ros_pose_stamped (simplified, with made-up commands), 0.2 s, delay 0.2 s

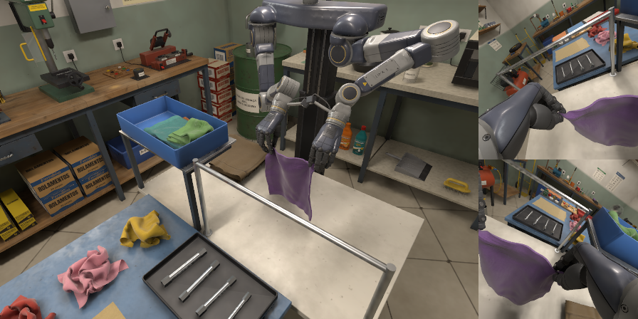R 452 165 255, 11 15 -98, 99 -6 10, 0, tips 12 40 124, 22 52 126, 2 51 126, -12 47 121, -28 49 109. L 453 343 281, 13 -13 -98, -96 -28 -9, 0, tips 10 -40 125, 22 -49 125, 1 -53 127, -12 -47 121, -27 -49 109. Base. Camera 1131 719 845, -55 -60 -58, -71 70 -5
right_pose: {position: {x: 0.4525, y: 0.1646, z: 0.2548}, orientation: {x: -0.723, y: -0.685, z: -0.089, w: 0.017}}
right_gripper: {position: 0.0000}
right_thumb: {thumb_x: 0.0120, thumb_y: 0.0403, thumb_z: 0.1244}
right_index: {index_x: 0.0217, index_y: 0.0521, index_z: 0.1262}
right_middle: {middle_x: 0.0021, middle_y: 0.0511, middle_z: 0.1264}
right_ring: {ring_x: -0.0123, ring_y: 0.0469, ring_z: 0.1214}
right_little: {little_x: -0.0279, little_y: 0.0486, little_z: 0.1091}
left_pose: {position: {x: 0.4533, y: 0.3433, z: 0.2806}, orientation: {x: 0.794, y: -0.601, z: 0.091, w: 0.013}}
left_gripper: {position: 0.0000}
left_thumb: {thumb_x: 0.0101, thumb_y: -0.0398, thumb_z: 0.1247}
left_index: {index_x: 0.0223, index_y: -0.0494, index_z: 0.1254}
left_middle: {middle_x: 0.0007, middle_y: -0.0528, middle_z: 0.1267}
left_ring: {ring_x: -0.0123, ring_y: -0.0466, ring_z: 0.1215}
left_little: {little_x: -0.0273, little_y: -0.0487, little_z: 0.1092}
base: {forward: 0.0000, left: 0.0000, turn_left: 0.000}

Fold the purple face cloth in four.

right_pose: {position: {x: 0.4582, y: 0.1647, z: 0.2734}, orientation: {x: -0.693, y: -0.719, z: -0.049, w: -0.022}}
right_thumb: {thumb_x: 0.0207, thumb_y: 0.0814, thumb_z: 0.1007}
right_index: {index_x: 0.0187, index_y: 0.0270, index_z: 0.1140}
right_middle: {middle_x: 0.0052, middle_y: 0.0374, middle_z: 0.1189}
right_ring: {ring_x: -0.0123, ring_y: 0.0468, ring_z: 0.1214}
right_little: {little_x: -0.0278, little_y: 0.0485, little_z: 0.1091}
left_pose: {position: {x: 0.4505, y: 0.3480, z: 0.2798}, orientation: {x: 0.751, y: -0.651, z: 0.104, w: 0.024}}
left_thumb: {thumb_x: 0.0201, thumb_y: -0.0820, thumb_z: 0.1009}
left_index: {index_x: 0.0179, index_y: -0.0263, index_z: 0.1129}
left_middle: {middle_x: 0.0053, middle_y: -0.0395, middle_z: 0.1187}
base: {forward: 0.0000, left: -0.0002, turn_left: 0.000}
